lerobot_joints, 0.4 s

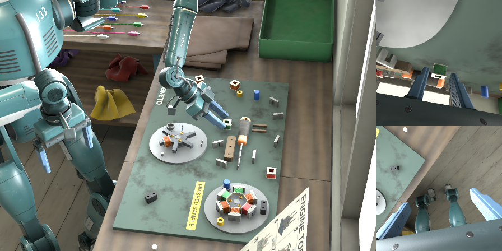R joints 101 31 -93 108 -80 90 -103, 408 -84 256, 0 0 -100, 0 -100 0, 110. L joints 82 75 -130 120 9 -67 -57, 394 433 39, 56 44 -71, -62 78 0, 38. Torso joints 393. Base. Camera 1441 -525 1301, -58 46 -67, 65 76 -5
{"right_j1.pos": 101.2, "right_j2.pos": 31.0, "right_j3.pos": -92.6, "right_j4.pos": 108.2, "right_j5.pos": -79.9, "right_j6.pos": 90.0, "right_j7.pos": -103.1, "right_grip.pos": 100, "left_j1.pos": 81.8, "left_j2.pos": 75.1, "left_j3.pos": -130.4, "left_j4.pos": 120.4, "left_j5.pos": 8.6, "left_j6.pos": -67.2, "left_j7.pos": -57.1, "left_grip.pos": 35, "t1.pos": 392.8, "forward.pos": 0.0, "left.pos": 0.0, "turn_left.pos": 0.0}

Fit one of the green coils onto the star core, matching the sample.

{"right_j1.pos": 101.3, "right_j2.pos": 31.0, "right_j3.pos": -92.5, "right_j4.pos": 108.1, "right_j5.pos": -79.8, "right_j6.pos": 90.2, "right_j7.pos": -103.1, "right_grip.pos": 100, "left_j1.pos": 80.0, "left_j2.pos": 74.9, "left_j3.pos": -128.5, "left_j4.pos": 119.3, "left_j5.pos": 8.6, "left_j6.pos": -66.6, "left_j7.pos": -57.5, "left_grip.pos": 0, "t1.pos": 391.7, "forward.pos": 0.0, "left.pos": -0.1, "turn_left.pos": 0.0}
